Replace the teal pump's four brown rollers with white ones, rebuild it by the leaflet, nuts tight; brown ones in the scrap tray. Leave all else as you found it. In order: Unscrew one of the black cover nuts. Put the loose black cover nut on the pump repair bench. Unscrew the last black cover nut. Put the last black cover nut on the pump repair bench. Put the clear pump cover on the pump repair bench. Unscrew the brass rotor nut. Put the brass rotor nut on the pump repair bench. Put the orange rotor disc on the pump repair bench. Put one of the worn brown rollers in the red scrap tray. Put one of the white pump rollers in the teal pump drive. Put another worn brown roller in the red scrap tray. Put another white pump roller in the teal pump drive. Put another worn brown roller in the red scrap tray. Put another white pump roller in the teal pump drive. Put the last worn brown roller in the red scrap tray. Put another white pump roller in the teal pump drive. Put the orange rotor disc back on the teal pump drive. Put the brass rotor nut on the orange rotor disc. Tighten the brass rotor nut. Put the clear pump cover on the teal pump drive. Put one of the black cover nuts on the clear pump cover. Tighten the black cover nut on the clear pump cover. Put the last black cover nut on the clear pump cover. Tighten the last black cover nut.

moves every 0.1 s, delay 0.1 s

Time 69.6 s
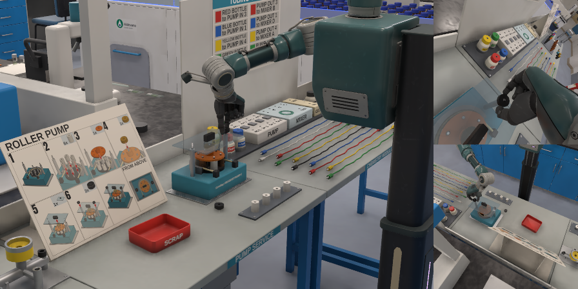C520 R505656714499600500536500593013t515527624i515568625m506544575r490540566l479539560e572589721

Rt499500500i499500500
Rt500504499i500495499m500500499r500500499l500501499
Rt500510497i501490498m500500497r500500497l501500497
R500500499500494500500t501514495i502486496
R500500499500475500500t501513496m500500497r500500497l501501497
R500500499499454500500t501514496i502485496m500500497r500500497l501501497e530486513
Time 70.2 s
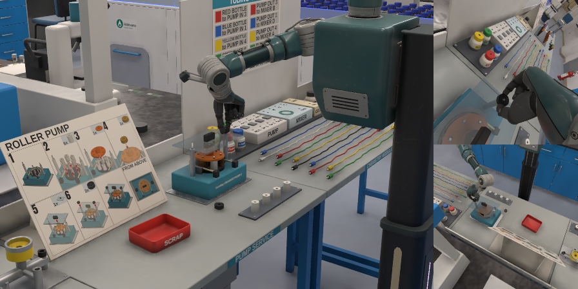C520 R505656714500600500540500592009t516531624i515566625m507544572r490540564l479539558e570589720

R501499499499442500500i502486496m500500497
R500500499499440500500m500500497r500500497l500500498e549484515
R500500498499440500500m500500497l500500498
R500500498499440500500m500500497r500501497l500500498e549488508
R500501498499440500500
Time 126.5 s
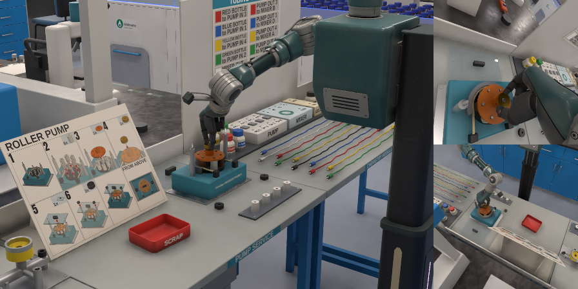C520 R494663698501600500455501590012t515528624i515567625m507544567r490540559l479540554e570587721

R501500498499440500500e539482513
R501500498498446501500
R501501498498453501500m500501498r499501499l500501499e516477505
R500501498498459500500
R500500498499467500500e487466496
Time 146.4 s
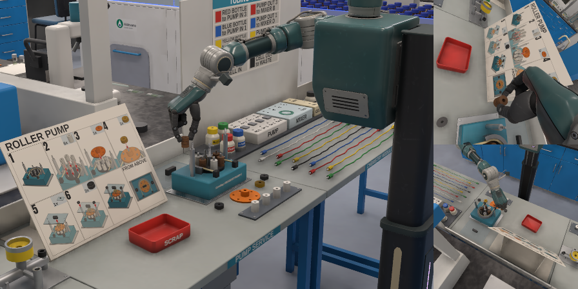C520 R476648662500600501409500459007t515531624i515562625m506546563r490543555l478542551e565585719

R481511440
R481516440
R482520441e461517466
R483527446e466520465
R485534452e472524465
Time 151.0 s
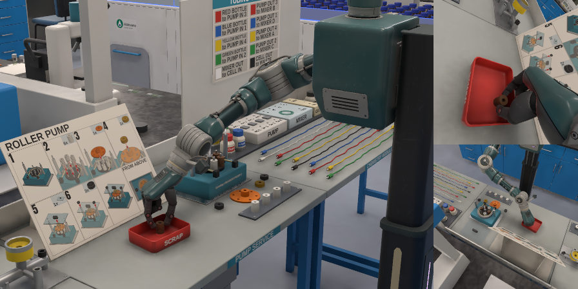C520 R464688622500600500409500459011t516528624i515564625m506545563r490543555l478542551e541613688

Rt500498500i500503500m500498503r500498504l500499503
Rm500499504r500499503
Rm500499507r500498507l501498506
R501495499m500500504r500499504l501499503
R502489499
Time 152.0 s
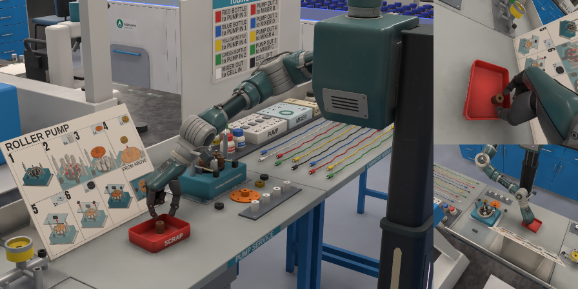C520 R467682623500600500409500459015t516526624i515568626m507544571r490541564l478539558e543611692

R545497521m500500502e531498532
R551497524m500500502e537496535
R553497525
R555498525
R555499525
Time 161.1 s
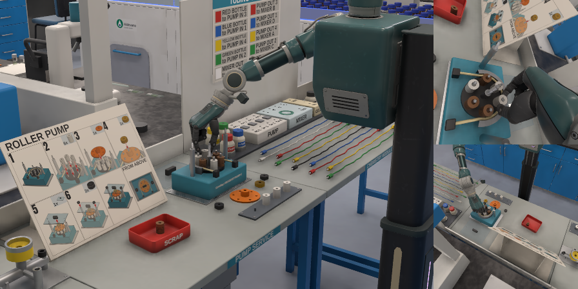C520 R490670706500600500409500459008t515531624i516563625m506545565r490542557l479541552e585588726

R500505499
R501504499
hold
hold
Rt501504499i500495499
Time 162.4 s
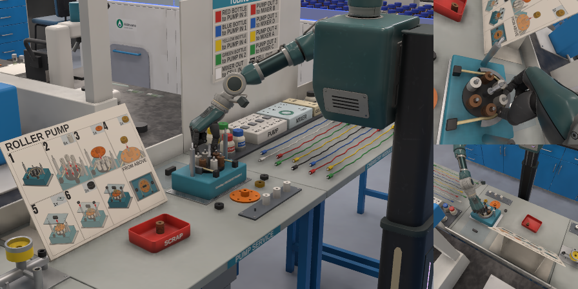C520 R490673706500600500409500459013t515527624i516566626m506545565r490542558l479541552e585589725

Rr500497504
Rm500500502r500499503l500500502
R499498500t500499500
R499496502m500500502r500500502
R499488502m500500502r500500502l500500502e500493501
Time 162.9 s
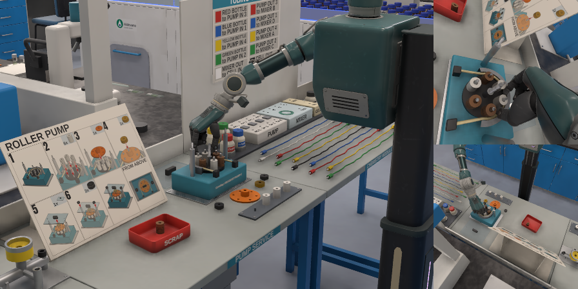C520 R489672707500600500409500459015t515525624i516569626m506543570r490539563l478540557e585589725

R500479500500501500500t500502500i499498499m500500505r500501503l501499503
R499470495501505501500t501504500i500495499m500500504r500501501l501499502
R500469492503511501500t501501500i500499500r500501501
R500475489504516501500t500503499i500496499
R500484487505519500500t500499500i500501500
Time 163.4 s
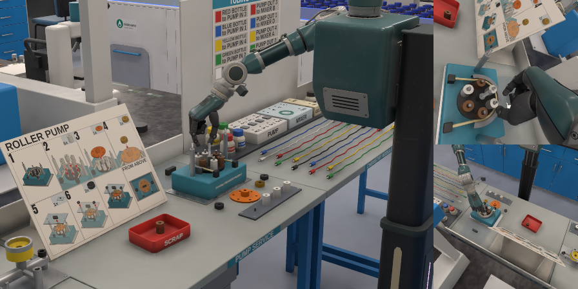C520 R489661706499600502405500468012t515527624i516566625m506543574r491540566l479539559e586578727

R500491484505521500500
R498493482507527500500
R498495480508533500500
R497497479509537500500e484546493
R497502479510538499500e472546488
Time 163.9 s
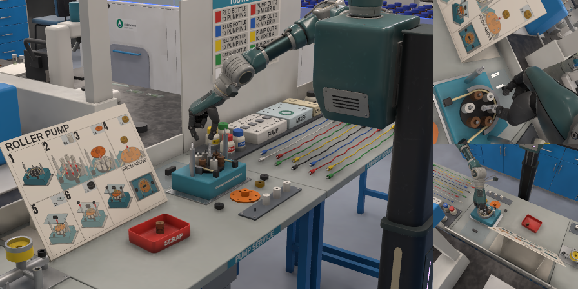C520 R489657700502599511400501506013t515527624i516566625m506543574r491540566l479539559e583578726

R499511482508534498500e463534483
R497515484507527498500
R499521489505518497500
R500522493503510498500
R501516497501504499500
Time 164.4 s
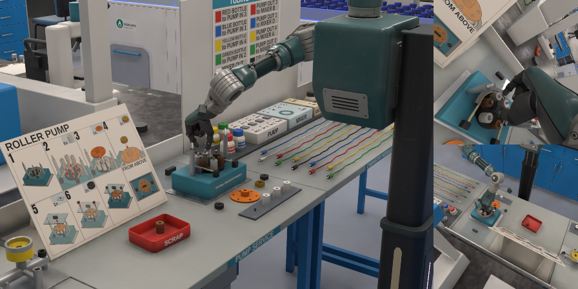C520 R488663692513597520417500556013t515527624i516567625m506543574r491540566l479539559e567595718

hold
hold
R500500498
hold
hold
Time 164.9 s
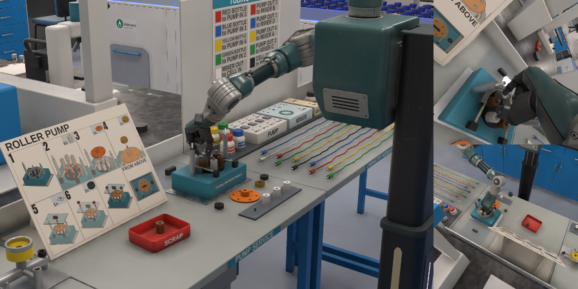C520 R489666691514597519418500558013t515527624i516567625m506543574r491540566l479539559e566596717

hold
hold
R501500500
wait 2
R500499498
hold
R500501498
R499506497
R499511496
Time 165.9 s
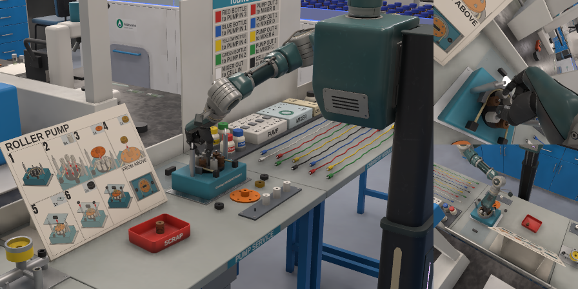C520 R489667692514597519418500558013t515527624i516567625m506543574r491540566l479539559e566597717

R500513496
R501512498
R501507499
R500502499
hold
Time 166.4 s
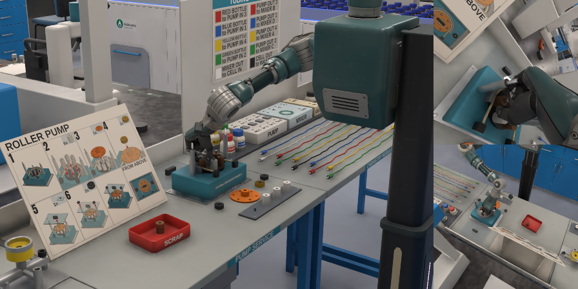C520 R488672691514597519418500558013t515527624i516567625m506543574r491540566l479539559e566599716

Rt500503500i499498500
Rt500504500i500497500
Ri500496500
Rt500503500i500496500
Rt500503500i500496500
Rt500501500i500498500
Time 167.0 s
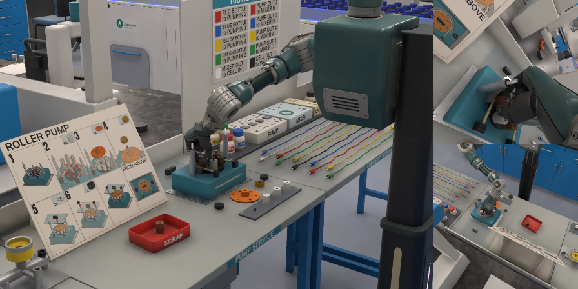C520 R488672691514597519418500558008t515531624i515563626m506543574r491540566l479539559e566600716

Rt501505498i501495498m500500498r500500498l500500498
Rm500500497r500500497
Rt500508498i501493498m500500497l500500497
Rm500500497r500500497
Rm500500497r500500497l501501498
Ri501493498m500500497l501501498
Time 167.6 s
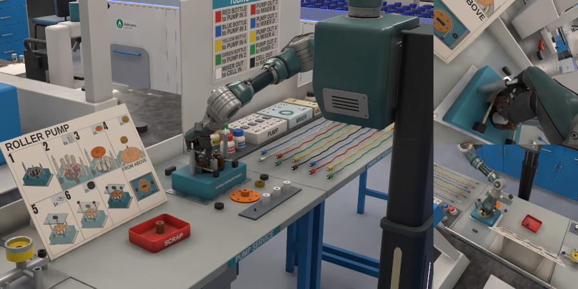C520 R488672691514597519418500558006t515532624i516562625m506543571r491540563l479539557e566599716

Ri501492498m500500497r499500497l500501498
Rt501508498m500500497l500500498
R500492499m500500497r500501497l500500498e498493501
R500483499501501500500i501492498m500500497r500501498l500501498
R500468499i501491498r500501498
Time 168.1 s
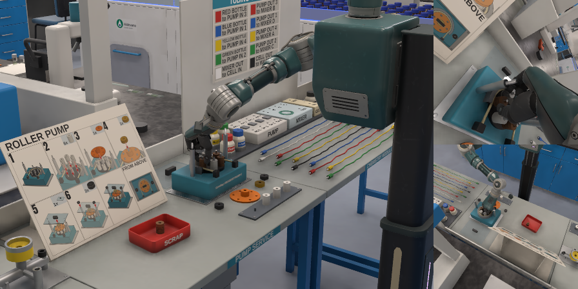C520 R488669691514597520419500558006t515532624i516562625m506544565r490541558l479540553e565597716

R500458498t501509498m500501498r500501499l500501499
R500452498i501491497r500501499l500501499e501475506
R499455495500499500500m500501499
R496464488500498500500t501510497i501490497r499501499
R493477480500496499500t501511497r499501499
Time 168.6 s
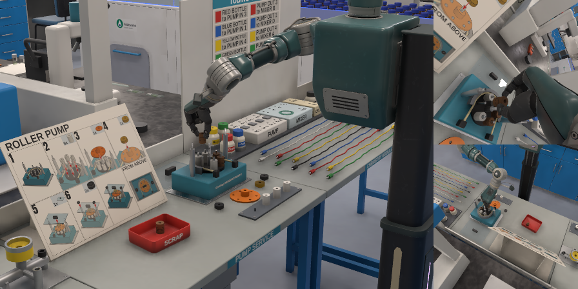C520 R488650690513597520418499558006t515532624i516562625m506545563r490542557l478542551e566589719

R490491467500494499500
R486501457500493500500i502489497e472502483
R483511447500491500500t501511497
R481516444500490500500i502488496
R482520442500490500500
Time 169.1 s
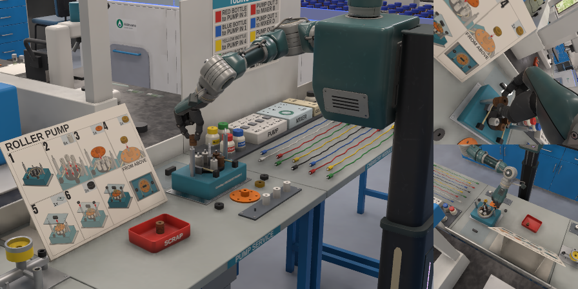C520 R482649671512597521412500548006t515532624i516562626m506545563r490542556l478542551e555588712

R482522443500490500500t501512497e467514467
R482523443500490501500
R482523443500490501500t501513496i502488496
R483524443500490500500
R483525444500490500500
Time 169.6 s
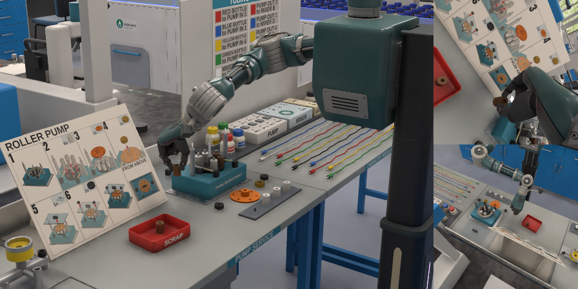C520 R473660643508597523405500532006t515532624i516561625m506545563r490542556l478542551e539596695

R482525444500490501500e486533457
R482525444500490501500e496547454
R485524448500490500500e503552453
R487522454500491500500e507546455
R490519466500494501500e506531464
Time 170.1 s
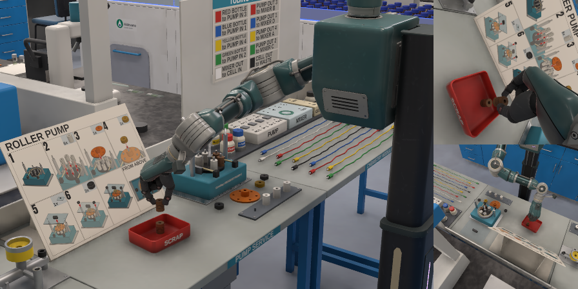C520 R463673614505597525401501514006t515532624i516561625m506545563r490542556l478542551e534618667

R493517477500496501500e506520475
R496511489e504511487
Re503506495
hold
hold
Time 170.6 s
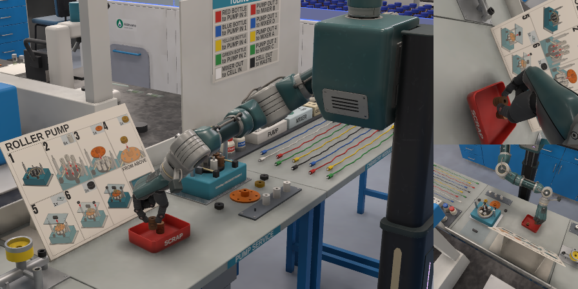C520 R461678607503597525401501511006t515532624i516561625m506545563r490542556l478542551e535624660

hold
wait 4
R503507501500499501500
R504515501
R504521501e509513497
R502520500e511516493
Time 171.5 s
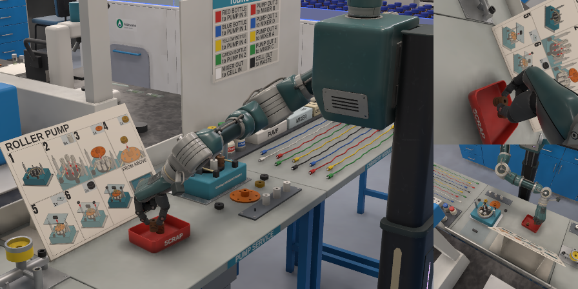C520 R462681608502597524400500510006t515532624i516561625m506545563r490542556l478542551e536625660

R501517499e509513493
R501512499t502513496
hold
hold
R501501500
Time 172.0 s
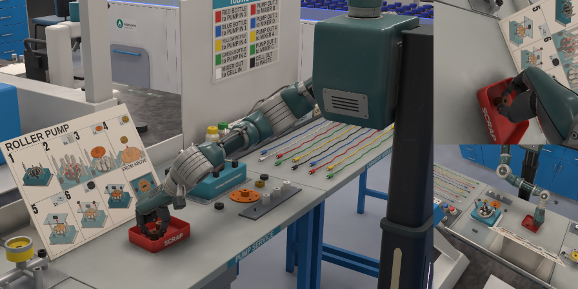C520 R462688608502597525400499510006t515532624i516562625m506545563r490542556l478542551e539630658

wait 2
Rt501507498i500494498
Rt500499500i500499500
Ri500501500
Rt500499500i500501500
Rt500498500i500502500
Rt500497500i500503500
Rt500496500i500504500
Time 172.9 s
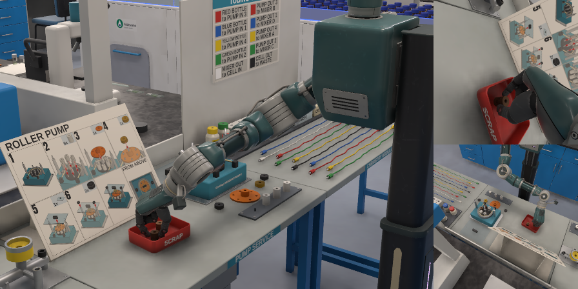C520 R462689608502597525400500510009t515530624i515564625m506545563r490542556l478542551e539630658

Ri500503500m500500502r500498502l500499501
Rm500500506r500498506l501498505
Rr500500505l500499503
R501495500m500500505r500500503l501499505
R501486500r500500502l501499504
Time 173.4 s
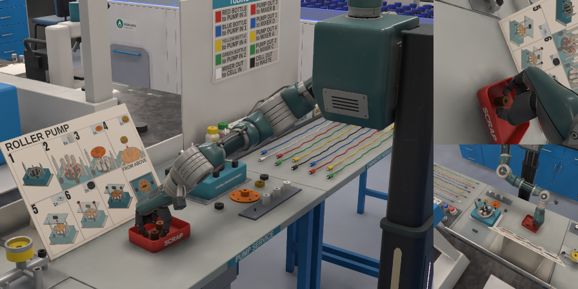C520 R462689608502597525400500510015t515526624i516568625m506544568r490541561l478540555e539630658

R503482501m500500502r500500502
R507485504m500500502r500500502l500500502
R515491511500501500500m500500502r500500502l500500501
R525493519499503500500m500500502r500500502
R536496527499504499500m500500502r500500502e520507535
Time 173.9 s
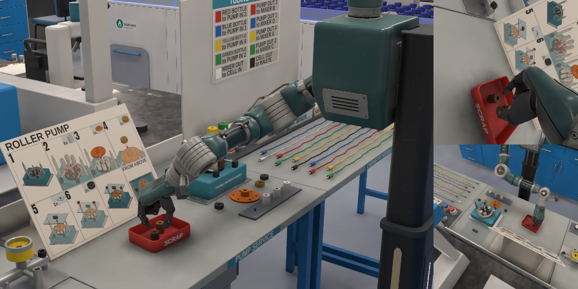C520 R465682610502597524401499510015t515526624i516568625m507544571r490541564l478539559e540629662

R545497533500505499500e526507541
R551497537501505500500e531507543
R553498538500506500500m500499501e536506543
R553499539500506499500e539504541
R553499539500506499500e541502539
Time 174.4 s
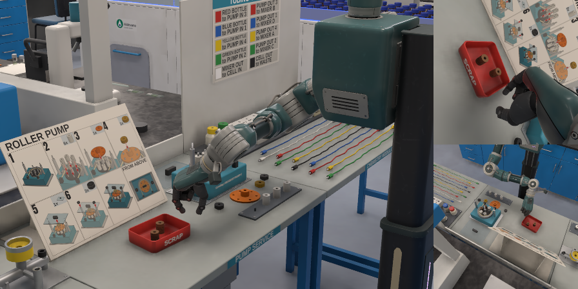C520 R486680627503597523402499518015t515526624i516568625m507544573r490541566l479539559e554633682

R553500539501505499500e543500538
R553500538501505499500e546496536
R552500538501505499500e548493534
R552500538500506499500e551489532
R549502536500506499500e551487529
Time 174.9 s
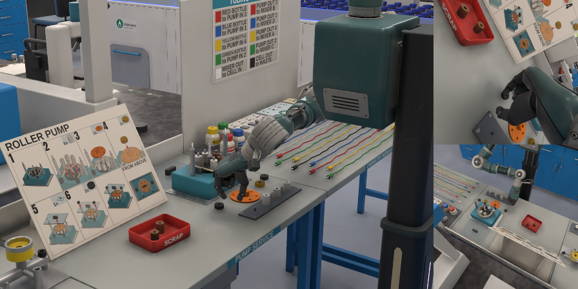C520 R512680647506597523404499527014t515526624i516568625m507543574r490541566l479539559e576632701

R544502532500505499500e549485525
R536504525500504499500e541486518
R526504518e531489512
R515504510e519493507
R507502504501501500500e509497503
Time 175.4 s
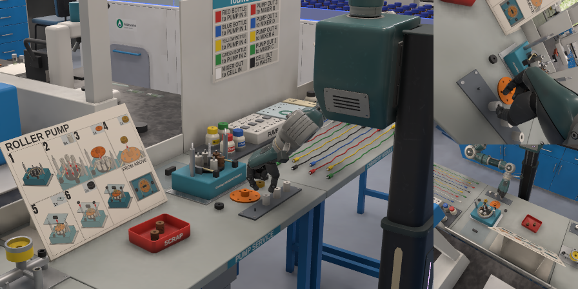C520 R532682662508597522406500535014t515526624i516568625m507543574r490541566l479539559e598626712

hold
hold
hold
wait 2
R499500498
hold
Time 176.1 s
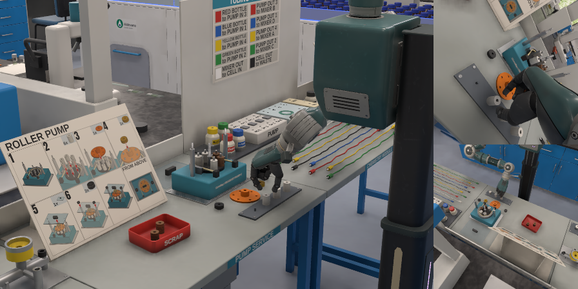C520 R534682664508597523406500535014t515526624i516568625m507543574r490541566l479539559e600625713

hold
hold
R500505499
R500511499
R501514499
R501512499
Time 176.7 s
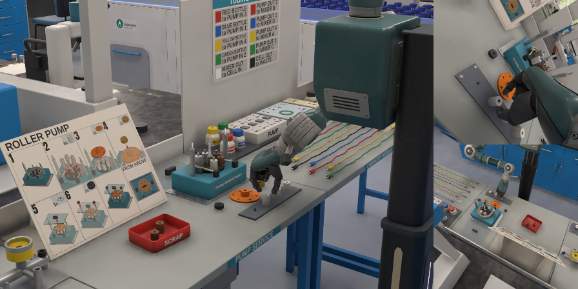C520 R533684664508597523406500535014t515526624i516568625m507543574r490541566l479539559e600626712

R500508499
hold
hold
Rt500503500i499497500
Rt500505500i499495500
Ri500495500
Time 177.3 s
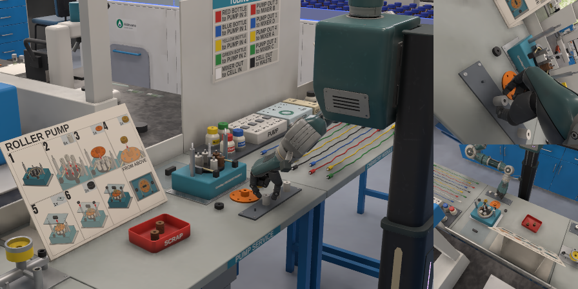C520 R533688663508597523406500535014t515527624i515567626m507543574r490541566l479539559e600627711

Rt500504500i501494500
Rt500504500i500499500
Rt500502499i500496499
Rt501507498i501491497m500500498r500500498l500500499
Rt501512496i502486495m500500497r500500497l501500497
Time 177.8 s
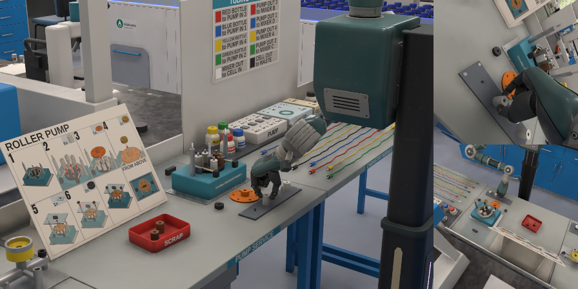C520 R533688664508597523406500535007t515531624i515563626m507543574r490541565l478539559e600627711

Ri502486495m500500497
Rt501513496m500500497r500500497
Ri502487496m500500497r500500497l501500498
Rm500500497l500500498
Rm500500497r500500497l500500498
Rm500500497l500500498
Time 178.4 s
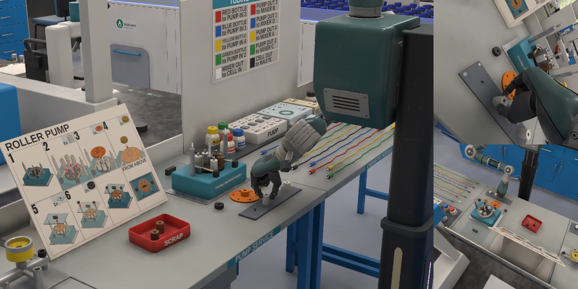C520 R533688664508597523406500535006t515532624i515562625m507544569r490540561l479539555e600627711

R500495499
R500487499m500500497r500501498l500501498
R499477500
R496470501e494489508
R487468506500502500500m500501498r500501498l500501499e488487509
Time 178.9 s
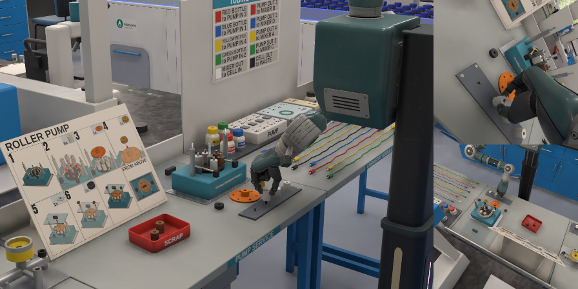C520 R533683664508597523406500535006t515532624i515562625m507544564r490541558l478540552e600626712

R476469513500504500500e483486508
R466472519500506500500e480487506
R459475524500507499500e477487505
R455479527500508500500e475488503
R453482528501508500500e475490501
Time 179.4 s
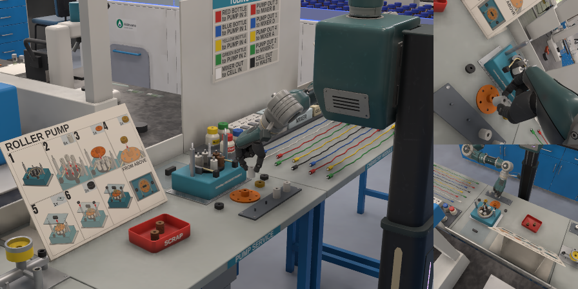C520 R521669671510597522409500542006t515532624i515562625m507545563r490542556l478541551e591620715

R453485528501508500500e475490500
R454486527500508500500e474490498
R457488525500507501500e476491497
R463491522501506501500e479494496
R472495517501505501500e484496496
